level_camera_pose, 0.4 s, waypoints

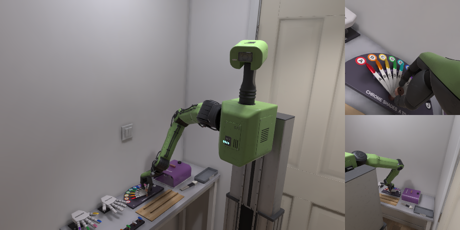R -133 841 1378, 0 100 0, -80 0 60, 11, tips 14 28 124, 18 64 125, 7 45 71, -10 41 64. Base. Camera 902, 1 26 96, 100 -3 0
R467710595500600500420500560011t500500500i500500500m500500500r500500500 B500500500

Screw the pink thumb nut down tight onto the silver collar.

R467710595500600500420500560000t491511500i510490499
